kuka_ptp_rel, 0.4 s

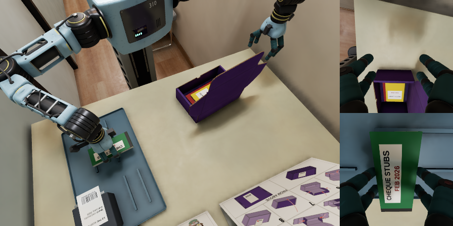R joints 91 84 -94 111 89 -87 -144, 410 -395 70, 0 0 -100, -99 16 0, 65, tips 19 -41 131, 19 40 131, -19 40 131, -19 -41 131. L joints 88 65 -71 97 91 -107 -152, 473 341 180, 0 1 -100, 100 -7 0, 80, tips 19 48 131, 19 -48 131, -19 -48 131, -19 48 131. Torso joints 640. Base. Camera 716 -313 706, -40 26 -88, 60 80 -3

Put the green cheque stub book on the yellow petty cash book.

R: PTP_REL {A1 -0.03, A2 -11.01, A3 1.97, A4 6.42, A5 0.77, A6 -1.82, A7 16.79}
R: GRIP(50.0)
L: PTP_REL {A1 -0.40, A2 0.27, A3 -0.15, A4 0.36, A5 -0.14, A6 0.53, A7 0.04}
SET_torso({t1 3.8})
